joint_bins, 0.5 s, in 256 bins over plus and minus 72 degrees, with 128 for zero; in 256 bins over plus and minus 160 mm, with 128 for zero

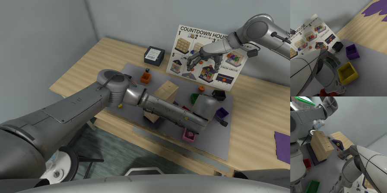R joints 40 70 -34 115 99 -67 -30, 573 -288 241, 0 0 -100, 26 96 0, 104, tips 9 -10 133, 26 112 135, 6 113 135, -10 43 71. L joints 69 -6 -97 87 25 -68 86, 437 -312 62, 0 0 -100, -78 62 0, 65, tips 12 -10 134, 26 -91 135, 7 -91 135, -11 -43 71. Torso joints 800. Base. Head -2 55. Camera 127 -7 687, 56 -2 -83, -3 -100 0

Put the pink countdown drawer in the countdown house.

128 128 128 128 128 128 128 255 128 128 128 128 128 128 128 128 128 128 128 128 139 154 137 166 137 116 130 162 128 128 128 128 128 128 128 128 128 128 128 128 127 128 128 128 128 128
